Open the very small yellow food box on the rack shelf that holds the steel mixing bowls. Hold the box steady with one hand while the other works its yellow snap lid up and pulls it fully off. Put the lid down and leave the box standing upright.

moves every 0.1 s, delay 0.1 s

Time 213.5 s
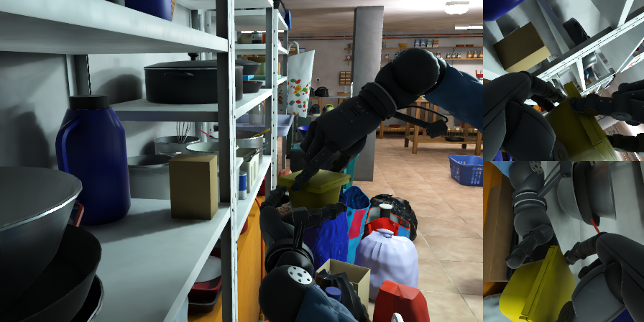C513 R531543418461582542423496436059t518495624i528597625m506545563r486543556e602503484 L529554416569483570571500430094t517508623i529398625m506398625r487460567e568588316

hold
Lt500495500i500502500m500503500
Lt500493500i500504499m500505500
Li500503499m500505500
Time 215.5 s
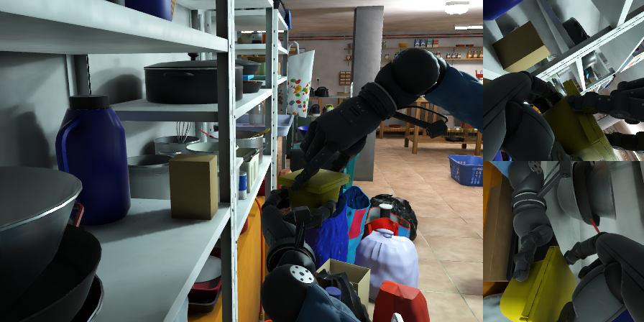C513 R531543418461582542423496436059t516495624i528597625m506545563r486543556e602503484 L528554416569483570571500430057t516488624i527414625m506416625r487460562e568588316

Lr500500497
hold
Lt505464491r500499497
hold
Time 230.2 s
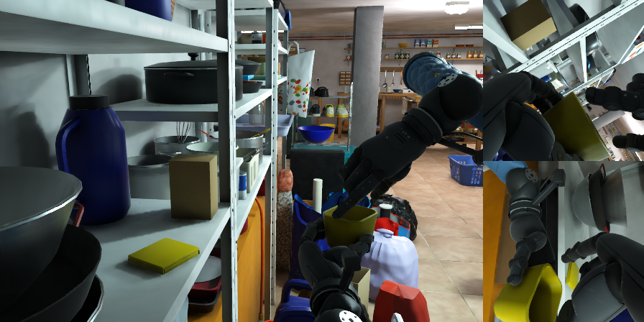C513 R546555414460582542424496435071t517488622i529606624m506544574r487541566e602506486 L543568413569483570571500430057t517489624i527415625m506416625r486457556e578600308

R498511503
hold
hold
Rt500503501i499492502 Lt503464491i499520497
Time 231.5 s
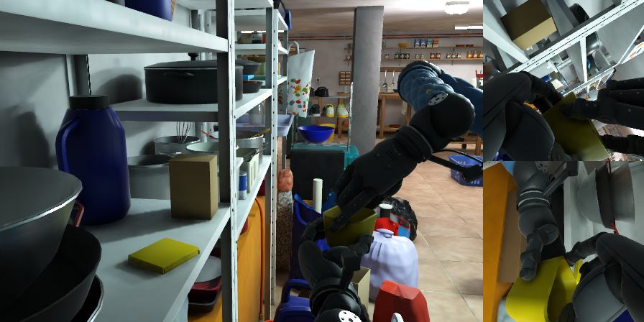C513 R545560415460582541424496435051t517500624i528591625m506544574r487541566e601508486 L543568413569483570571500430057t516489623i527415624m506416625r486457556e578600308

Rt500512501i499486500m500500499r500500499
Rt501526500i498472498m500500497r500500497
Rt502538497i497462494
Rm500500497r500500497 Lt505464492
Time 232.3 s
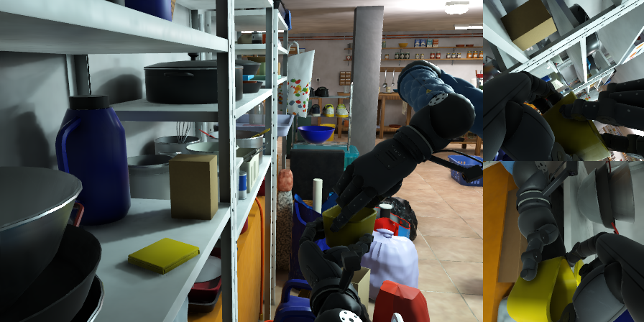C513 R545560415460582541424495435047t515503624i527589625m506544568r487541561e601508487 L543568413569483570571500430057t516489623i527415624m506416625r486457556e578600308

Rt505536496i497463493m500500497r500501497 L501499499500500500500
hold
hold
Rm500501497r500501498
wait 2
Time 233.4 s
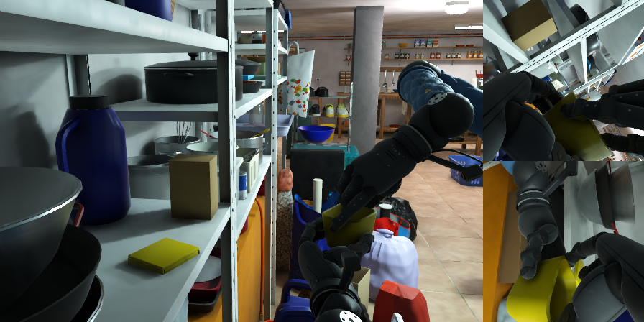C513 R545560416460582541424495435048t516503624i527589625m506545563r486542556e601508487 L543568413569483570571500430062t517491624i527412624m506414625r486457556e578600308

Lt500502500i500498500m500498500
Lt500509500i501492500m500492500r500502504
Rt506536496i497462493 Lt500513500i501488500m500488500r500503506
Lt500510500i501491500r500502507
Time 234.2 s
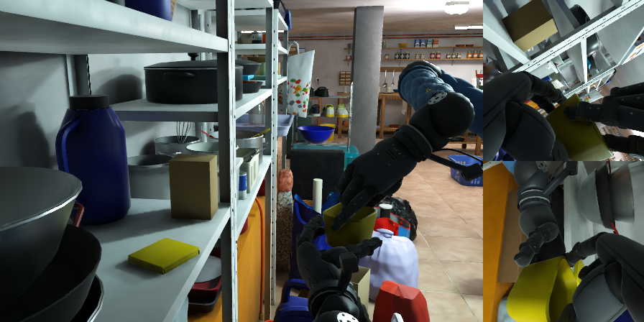C513 R546558418460582541424495435048t516502624i527589625m506545563r486542556e603508488 L540568410569483570571500430093t517507624i529397625m506399625r487460566e578600307

R510492511 L481504479
R501491513500502500500 L481504479i500501500
R487490516500504500500e506499505 L484503482
R473489519500506500500e502500502 L489502487
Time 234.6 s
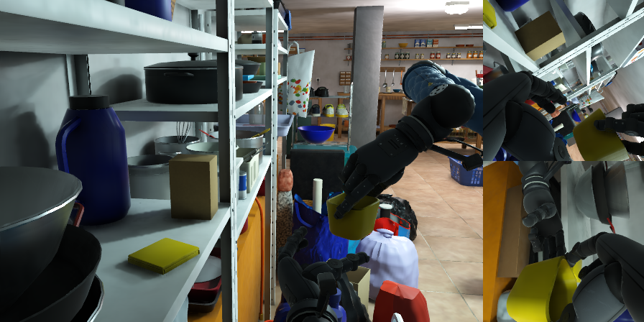C513 R545556423461582542422495437048t516502624i527589625m506545563r486542556e607508492 L532570402569483570571500430092t517508623i529399625m506399625r487460566e577598306

R463488521500507500500e497502498
R457489522500508500500e492503494
R455489521500508500500e489504492
R455492520500507500500t507536496e486505489
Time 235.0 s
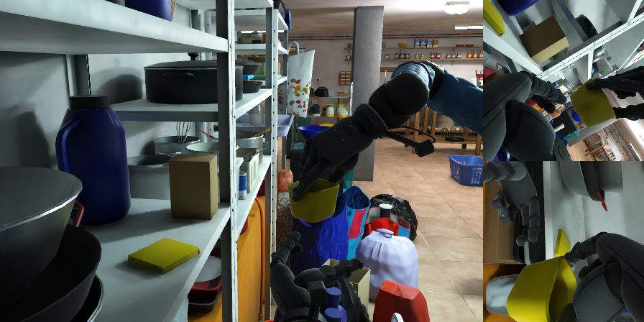C513 R524551434468582547415496448048t516502624i527589625m506545563r486542556e604508491 L531571401569483570571500430092t517508623i529399625m506399625r487460566e576598305

R454495518501506501500e484506486
R452498516501506501500e481507482
R451501513500505501500e478510479
R451503511500504501500e476513476 L501498499
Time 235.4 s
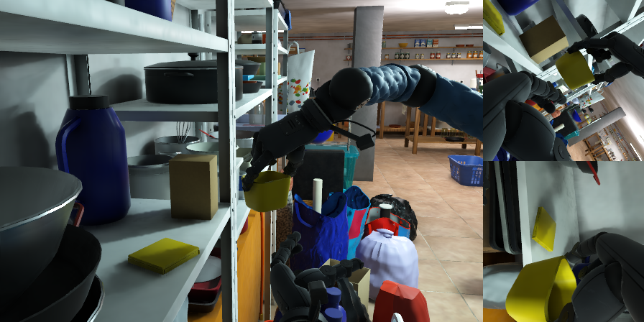C513 R506551441472582549411496455048t518502624i527589625m506545563r486542556e597511483 L531571401569483570571500430092t517508623i529399625m506399625r487460566e576598305

R451506509500504501500e475515471
R452508507500503501500e475516467
R455509506501502501500e476518464
R460511506501502502500t504537496
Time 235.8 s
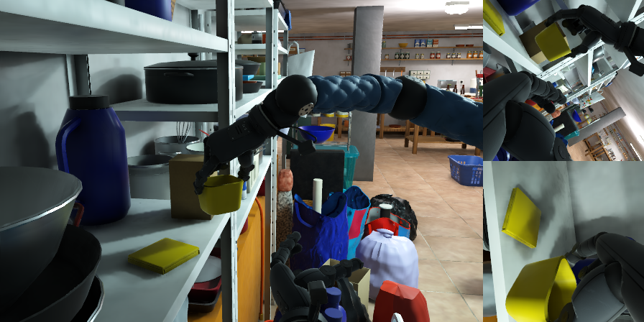C513 R482555446475582551408497460048t518502624i527589625m506545563r486542556e586517470 L531571401569483570571500430092t517508623i529399625m506399625r487460566e576598305

R467519504
R476523503500501501500
R487521502
R496515500
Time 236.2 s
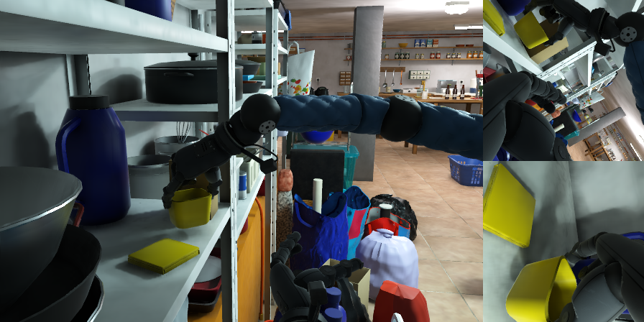C513 R473563447475582552408497461048t517502624i527589625m506545563r486542556e580526459 L531571401569483570571500430092t517508623i529399625m506399625r487460566e576598305

R500507499
hold
hold
hold
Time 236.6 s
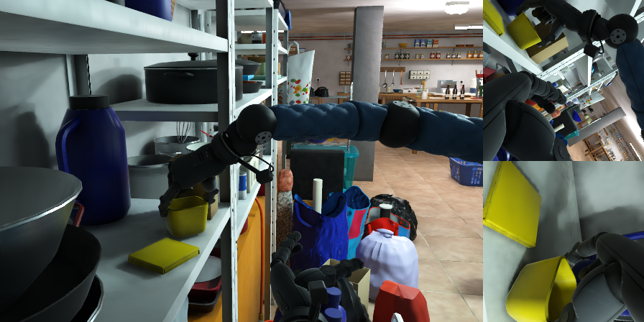C513 R472566447475582552408496461048t517502624i527589625m506545563r486542556e579528458 L531571401569483570571500430092t517508623i529399625m506399625r487460566e576598305

hold
hold
R503499500
R504499500
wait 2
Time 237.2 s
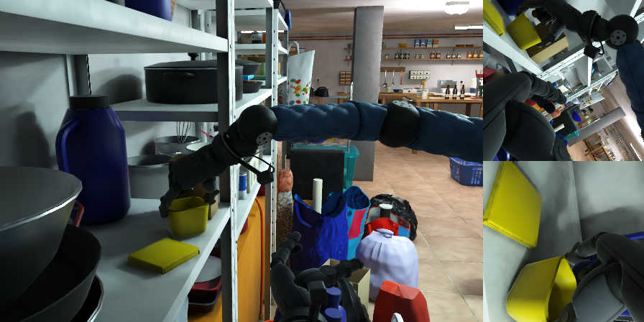C513 R472566447475582552408496461048t517502624i527589625m506545563r486542556e580528459 L531571401569483570571500430092t517508623i529399625m506399625r487460566e576598305

hold
Rt502524499i498475498
Rt500506500i499494500
Rt500499500i500501500
Rt501499500i500501500
Rt501499500i500501500
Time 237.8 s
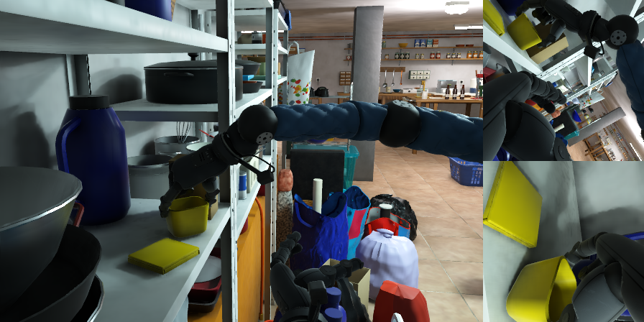C513 R472566447475582552408496461051t517500623i528591625m506545563r486542556e580528459 L531571401569483570571500430092t517508623i529399625m506399625r487460566e576598305

Rt500498500i500502500
Rt500494500i501507500m500499503r500499502
Rt500488498i501510500m500500506r500499505
Ri501510499m500500506r500500506
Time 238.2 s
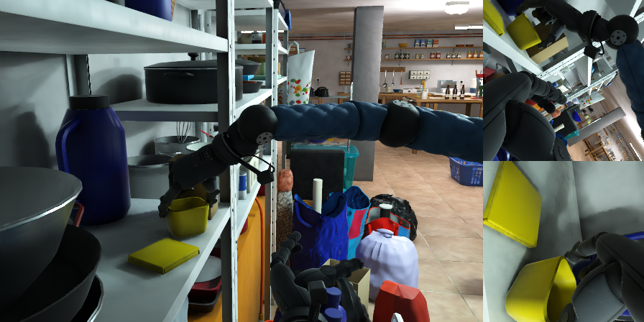C513 R472566447475582552408496461061t517493623i528599625m506544566r487541558e580528459 L531571401569483570571500430092t517508623i529399625m506399625r487460566e576598305

Ri501507499m500500506r500499506
Rm500500505r500499505
Rt500499500m500499505r500499504
hold
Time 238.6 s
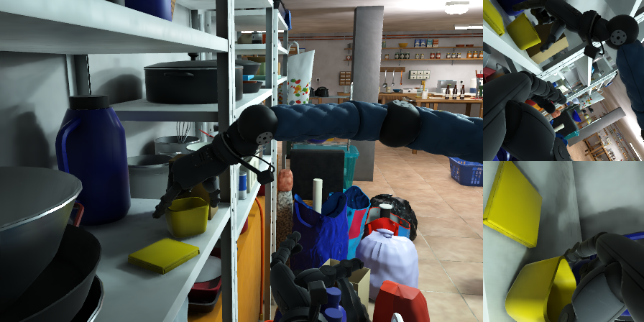C513 R472566447475582552408496461071t517487621i529606624m506544572r487540565e580528459 L531571401569483570571500430092t517508623i529399625m506399625r487460566e576598305

hold
hold
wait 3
R503494499
R507480493
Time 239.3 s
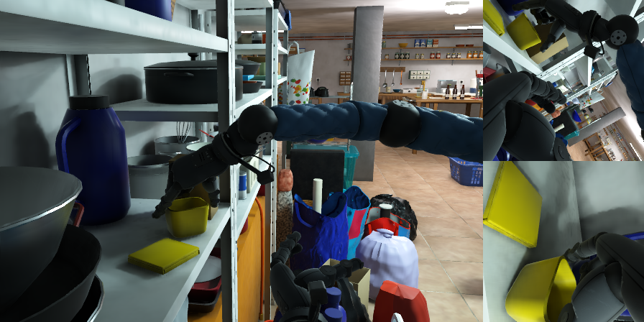C513 R473564447475582552408496461071t517487622i529606624m506544575r487540566e580527459 L531571401569483570571500430092t517508623i529399625m506399625r487460566e576598305

R515468489
R528468490e513475517
R540474493
R548482496
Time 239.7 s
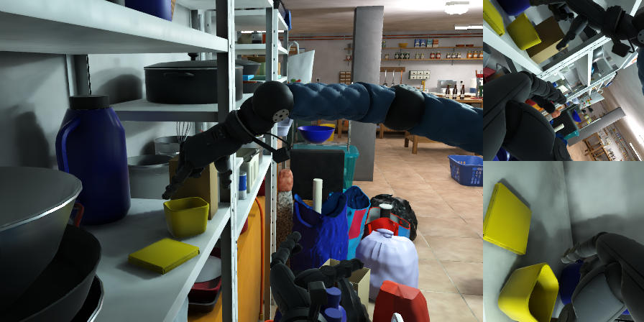C513 R483553443474582552408495461071t517487622i529606624m506544575r487540566e585517467 L531571401569483570571500430092t517508623i529399625m506399625r487460566e576598305

R551487498
R545490499
R535492499e515488516
R520496499e508493507
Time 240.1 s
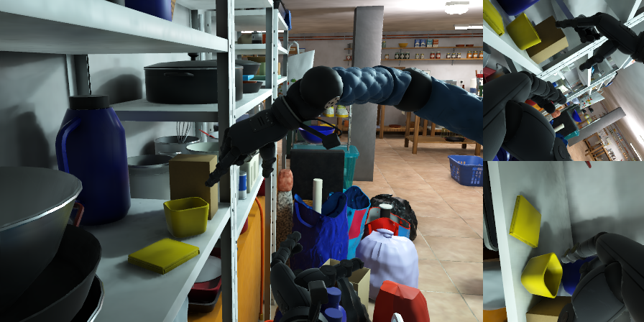C513 R503548442474581552408495461071t517487622i529606624m506544575r487540566e594510479 L531571401569483570571500430092t517508623i529399625m506399625r487460566e576598305

hold
R501500499
hold
hold
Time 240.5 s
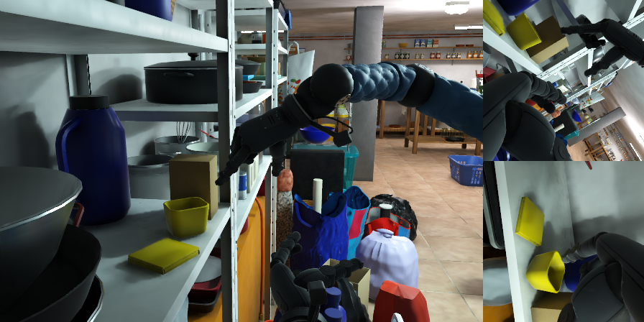C513 R503548442475582552408496461071t517487622i529606624m506544575r487540566e595510480 L531571401569483570571500430092t517508623i529399625m506399625r487460566e576598305

hold
hold
hold
hold
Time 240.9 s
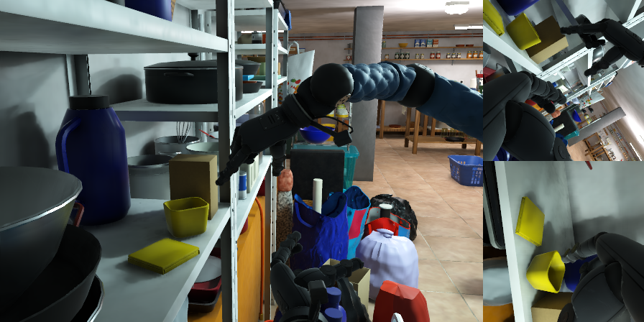C513 R503548442475582552408496461071t517487622i529606624m506544575r487540566e595510480 L531571401569483570571500430092t517508623i529399625m506399625r487460566e576598305

hold
hold
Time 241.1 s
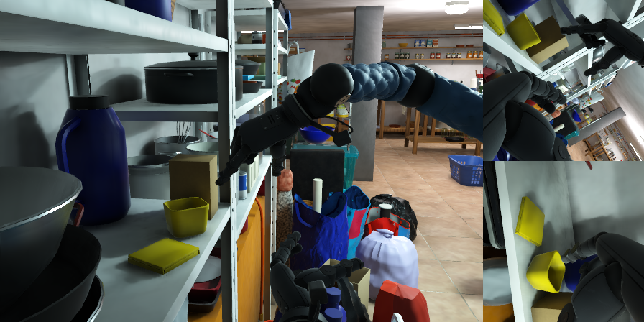C513 R503548442475582552408496461071t517487622i529606624m506544575r487540566e595510480 L531571401569483570571500430092t517508623i529399625m506399625r487460566e576598305

hold
hold
hold
hold
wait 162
done
